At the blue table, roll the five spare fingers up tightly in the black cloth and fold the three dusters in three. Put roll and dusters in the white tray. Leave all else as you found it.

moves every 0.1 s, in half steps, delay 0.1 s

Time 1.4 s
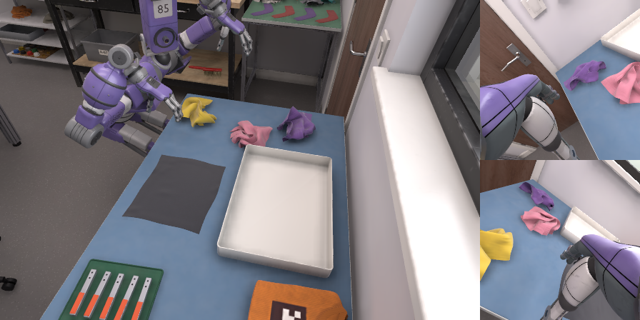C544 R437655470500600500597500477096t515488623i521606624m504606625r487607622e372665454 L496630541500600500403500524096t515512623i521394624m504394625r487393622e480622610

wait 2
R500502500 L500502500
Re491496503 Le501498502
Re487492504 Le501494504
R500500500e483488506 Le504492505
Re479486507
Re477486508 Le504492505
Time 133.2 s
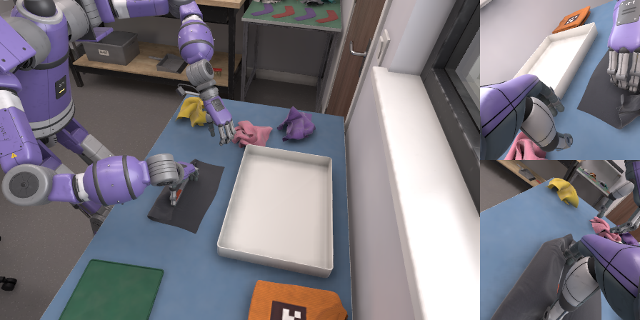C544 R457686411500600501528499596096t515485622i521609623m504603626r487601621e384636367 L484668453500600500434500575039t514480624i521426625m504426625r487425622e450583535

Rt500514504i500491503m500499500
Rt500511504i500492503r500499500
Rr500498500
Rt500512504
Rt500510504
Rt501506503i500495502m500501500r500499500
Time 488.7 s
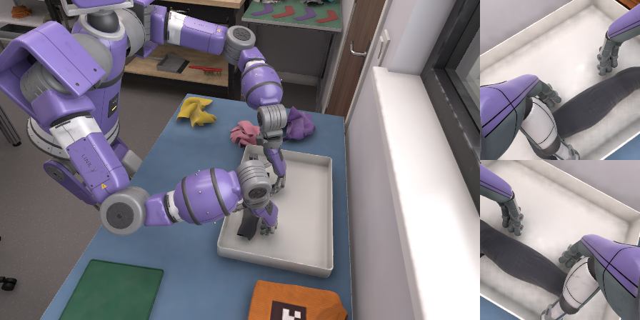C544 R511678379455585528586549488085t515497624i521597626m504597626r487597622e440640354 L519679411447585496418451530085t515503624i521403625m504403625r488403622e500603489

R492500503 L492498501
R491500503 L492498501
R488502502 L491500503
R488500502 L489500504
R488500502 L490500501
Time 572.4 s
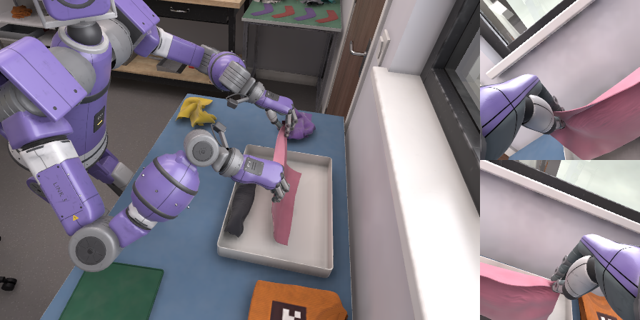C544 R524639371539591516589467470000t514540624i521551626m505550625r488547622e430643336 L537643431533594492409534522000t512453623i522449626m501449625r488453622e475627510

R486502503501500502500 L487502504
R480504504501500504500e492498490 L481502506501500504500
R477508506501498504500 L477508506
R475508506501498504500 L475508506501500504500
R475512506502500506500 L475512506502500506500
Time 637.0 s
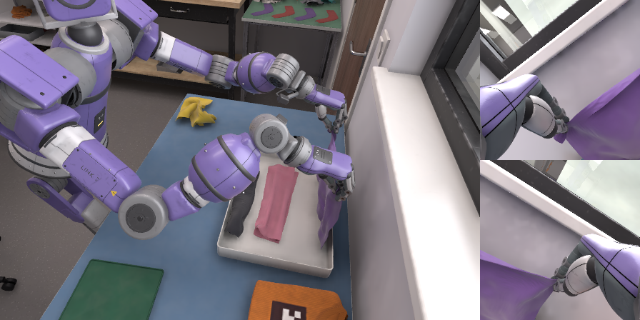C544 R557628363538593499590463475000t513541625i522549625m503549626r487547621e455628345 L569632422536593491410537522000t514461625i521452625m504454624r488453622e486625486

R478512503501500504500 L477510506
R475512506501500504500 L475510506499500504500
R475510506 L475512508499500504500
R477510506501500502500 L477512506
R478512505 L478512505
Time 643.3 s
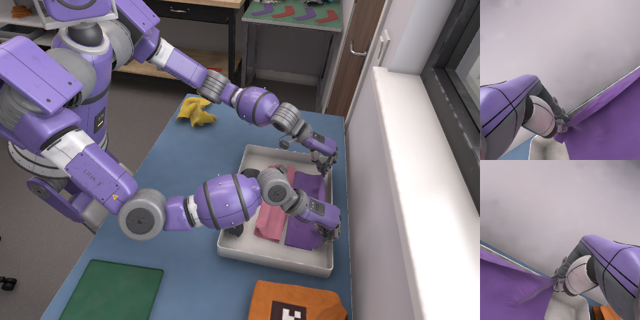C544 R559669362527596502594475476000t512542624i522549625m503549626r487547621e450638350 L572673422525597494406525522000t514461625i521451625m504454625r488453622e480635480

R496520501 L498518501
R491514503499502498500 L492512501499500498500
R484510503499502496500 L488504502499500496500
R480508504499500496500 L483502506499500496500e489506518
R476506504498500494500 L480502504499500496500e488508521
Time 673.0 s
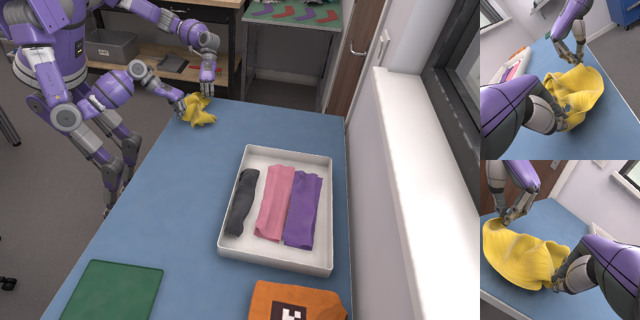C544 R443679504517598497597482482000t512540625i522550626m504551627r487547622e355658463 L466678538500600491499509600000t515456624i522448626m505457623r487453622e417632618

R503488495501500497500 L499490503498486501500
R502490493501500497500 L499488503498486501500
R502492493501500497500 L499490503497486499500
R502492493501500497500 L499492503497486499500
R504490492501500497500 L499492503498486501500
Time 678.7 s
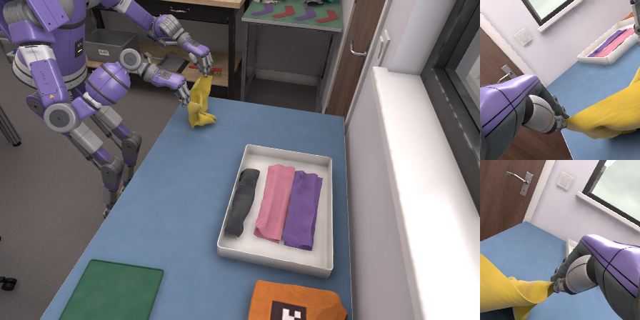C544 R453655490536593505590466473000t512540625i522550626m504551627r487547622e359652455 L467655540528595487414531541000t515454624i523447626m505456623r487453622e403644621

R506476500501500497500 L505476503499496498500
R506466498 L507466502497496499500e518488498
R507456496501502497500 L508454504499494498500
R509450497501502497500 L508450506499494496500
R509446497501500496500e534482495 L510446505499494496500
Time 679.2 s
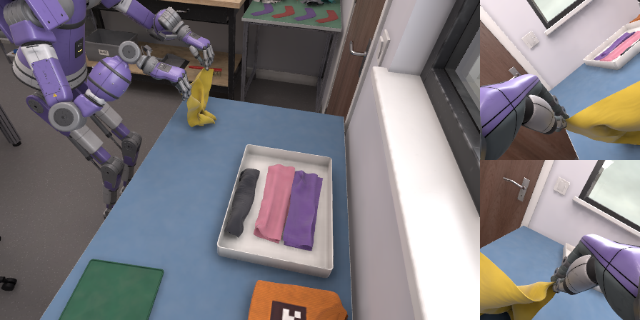C544 R455646490538592505589465472000t512540625i522550626m504551627r487547622e363651455 L468646541530594487413533538000t515454624i523447626m505456623r487453622e406641620

R510448499 L510448505499494496500
R509450497501500497500 L509446503499494496500
R509450497503500497500 L510448505499494496500
R509448497 L510448505499494496500
R509448497501502497500 L510448505499494496500
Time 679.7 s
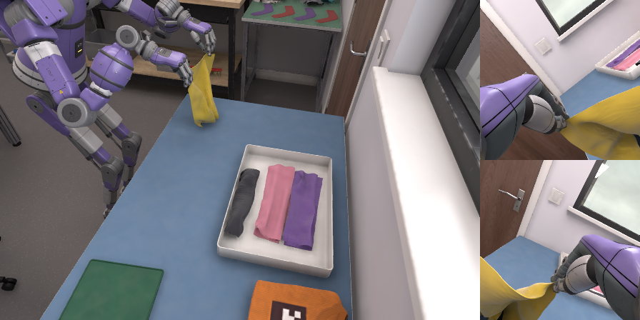C544 R457632489540591507588463472000t512540625i522550626m504551627r487547622e372647454 L471632542534593488413536533000t515454624i523447626m505456623r487453622e413638617

R509446497501502496500 L510446505499492496500
R509448497 L510446505499492498500
R509448497501500497500 L510446505499494496500
R509448497501500497500 L510448505499494496500
R510448499501500496500 L510448505499494496500e528470489
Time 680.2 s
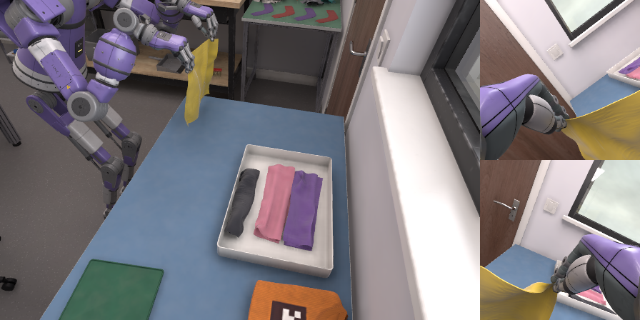C544 R460618488543590507587461471000t512541625i522550626m504551627r487547622e382641455 L474617543538592489412540527000t515454623i523448626m505456623r487453622e420632612

R510450499e533470498 L510448505499494496500e526468489
R509454497501502497500 L510452505499494496500
R507458496503502497500 L508458504
R506472498 L505474503499496498500
R504482499 L503482501
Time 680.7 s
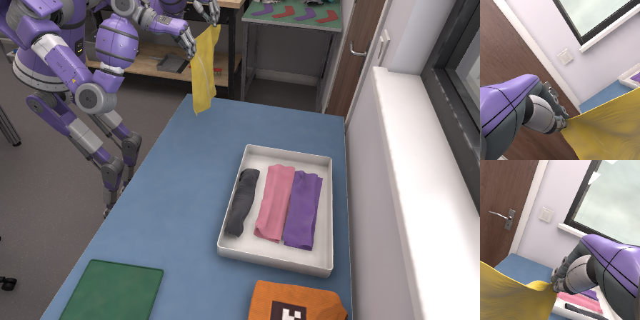C544 R462606488545589508586459469000t512541625i522550626m504551627r487547622e390634456 L476605545541591489412542522000t515454623i523448626m505456623r487453622e426625609

L502492499
R500498500
L500500500
hold
hold
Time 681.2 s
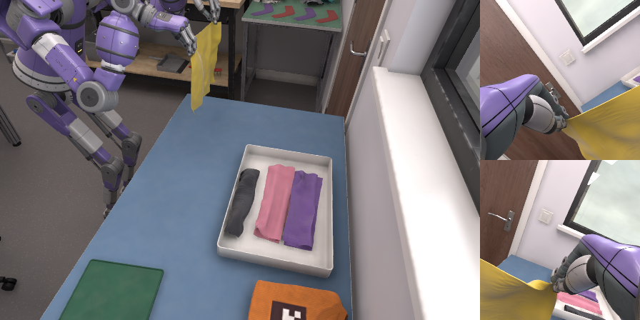C544 R463605488545589508586459469000t512541625i522550626m504551627r487547622e392633456 L477603545541590490412543521000t515454623i523447626m505456623r487453622e427623608

hold
hold
hold
hold
hold
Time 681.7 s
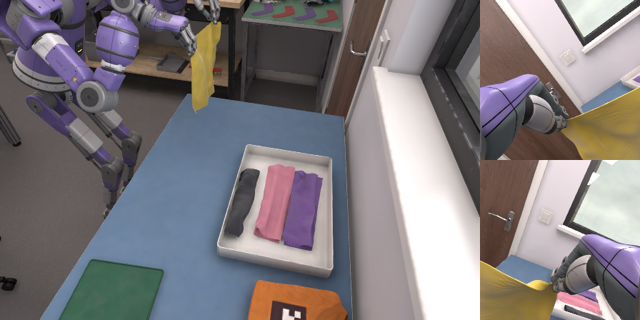C544 R463605488545589508586459470000t512541625i522550626m504551627r487547622e392633456 L477603545541590490412543521000t515454623i523447626m505456623r487453622e427623608

hold
hold
hold
hold
hold
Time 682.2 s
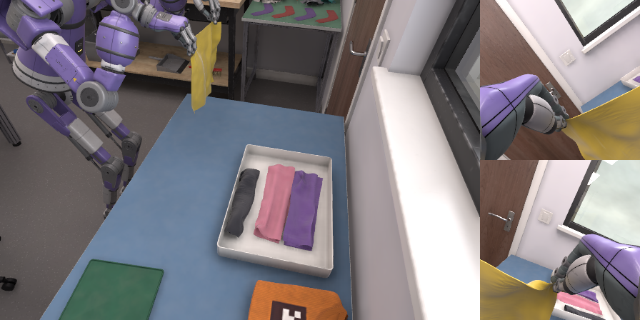C544 R463605488545589508586459469000t512541625i522550626m504551627r487547622e392633456 L477603545541590490412543521000t515454623i523447626m505456623r487453622e427623608

hold
hold
hold
hold
hold
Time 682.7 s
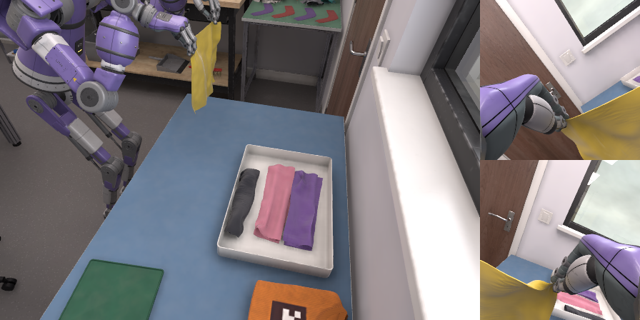C544 R463605488545589508586459469000t512541625i522550626m504551627r487547622e392633456 L477603545541590490412543521000t515454623i523447626m505456623r487453622e427623608

hold
hold
B501499500
B503496500
B506492500
B509489500
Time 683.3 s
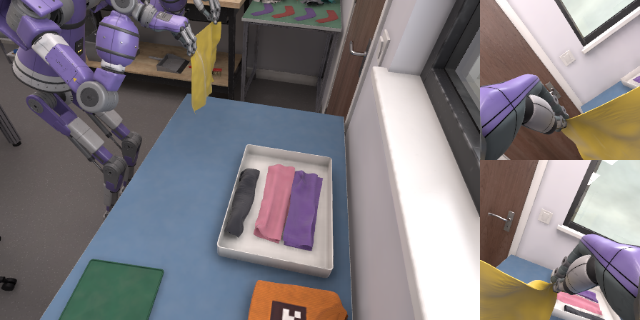C544 R463605487546589508586459470000t512541625i522550626m504551627r487547622e392633455 L477603544541590490412543521000t515454623i523447626m505456623r487453622e427623607

B512485500
B515482499
B517479499
B519477499
B522474500
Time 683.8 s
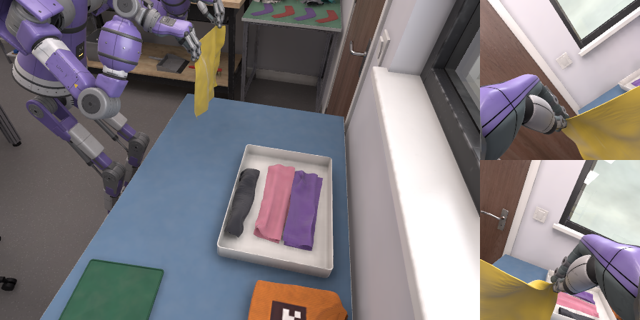C544 R468605477545589508586459469000t512541625i522550626m504551627r487547622e397633446 L482603534541590490412543522000t515454623i523447626m505456623r487453622e432623597

B524471500
B526469500
B527467499
B528465499
B530463499
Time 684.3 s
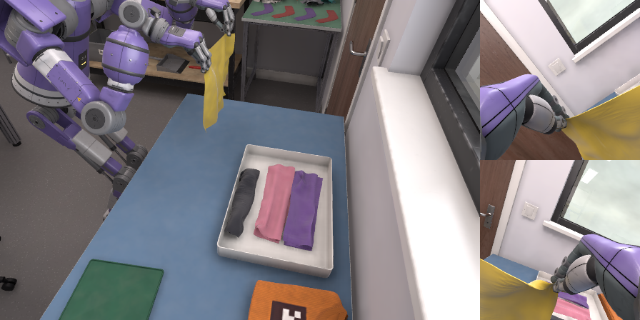C544 R477605459545589508586459469000t512541625i522550626m504551627r487547622e406633427 L491603516541590490412543522000t515454623i523447626m505456623r487453622e441623579

B531462499
B531462499
B532461499
B532461499
B532461500
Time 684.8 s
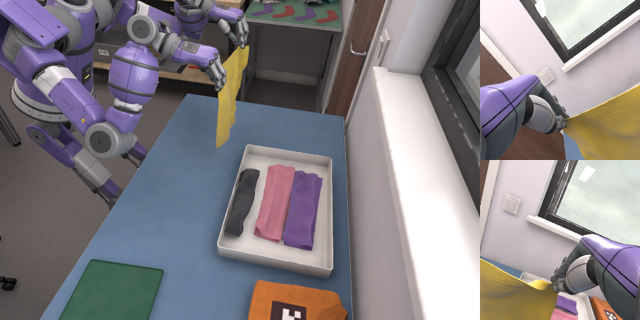C544 R489605435545589508586459469000t512541625i522550626m504551627r487547622e417633403 L503603492541590489412543522000t515454623i523448626m505456623r487453622e454623555

B532460500
B532461499
B531462499
B530463499
B529464499
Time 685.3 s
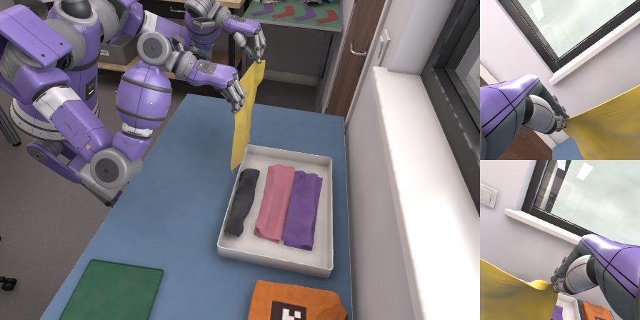C544 R500605410546589508586459469000t512541625i522550626m504551627r487547622e429633379 L515603467541590489412543522000t515454623i523448626m505456623r487453622e466623531

B528467499
B526468500
B524471500
B522473499
B520475499
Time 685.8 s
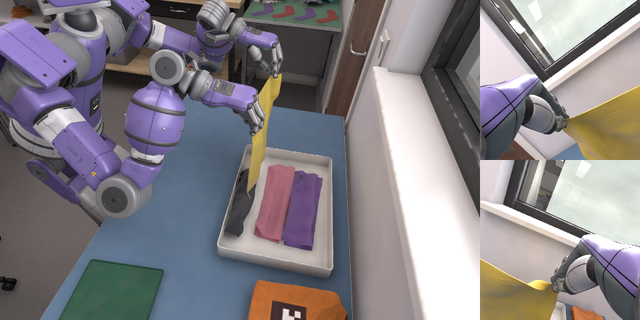C544 R511605389545589508586459469000t512541625i522550626m504551627r487547622e439633358 L525604446541590489412543522000t515454623i523448626m505456623r487453622e476623510

B518478500
B516481500
B512485500
B509489500
B507492500
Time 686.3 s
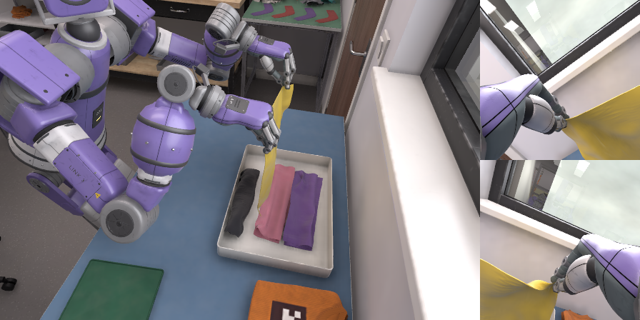C544 R517605376545589508586459468000t512541625i522550626m504551627r487547622e446633345 L532604433541591489412543523000t515454623i523448626m505456623r487453622e483623497

B505495499
hold
hold
hold
hold
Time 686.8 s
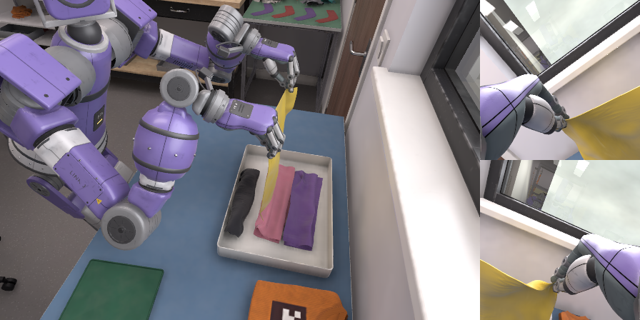C544 R518605373546589508585459468000t512541625i522550626m504551627r487547622e447633342 L533604430541590489412543523000t515454623i523448626m505456623r487453622e484623494

hold
hold
hold
hold
hold
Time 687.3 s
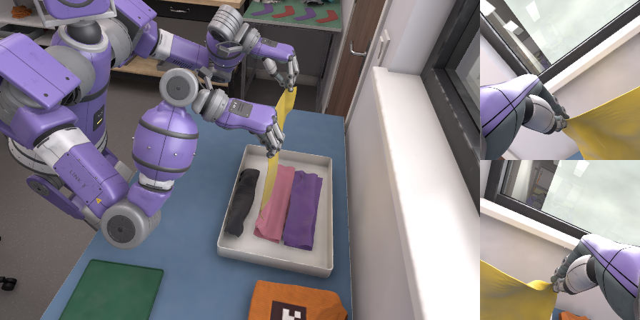C544 R518605373546589508585459468000t512541625i522550626m504551627r487547622e447633343 L533603430541590489412543523000t515454623i523448626m505456623r487453622e484623494

hold
hold
R504502499 L504500501
R508502499 L508500499
R516506499 L515500499
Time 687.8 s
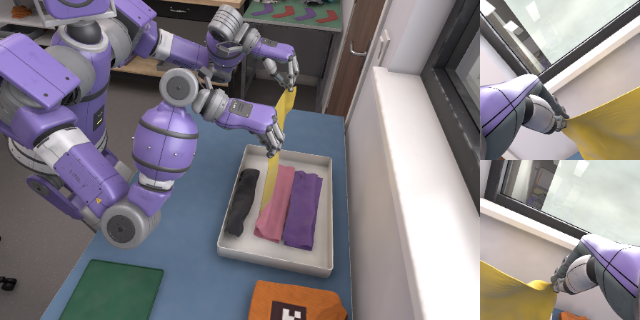C544 R519605373546589508585459468000t512541625i522550626m504551627r487547622e447633343 L534604430541590489412543523000t515454623i523448626m505456623r487453622e484623494

R525508498 L521502499500498500500
R530510496500498500500 L527504499
R532512494 L531506498
R532514494 L532506496
R532516496 L533506498
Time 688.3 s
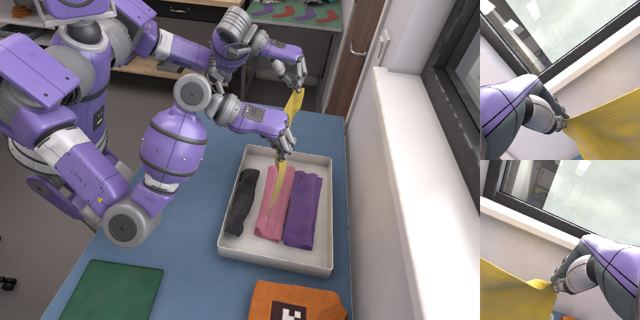C544 R525607372545589508586459469000t512541625i522550626m504551627r487547622e447633343 L539604430541591490412542522000t515454623i523447626m505456623r487453622e485623493

R532516494499498498500 L531508498500498500500
R532516494 L530510496
R531518492500498500500 L528512497
R529518492501500502500 L528514497501500502500
R527520493501500504500 L530518494501500504500
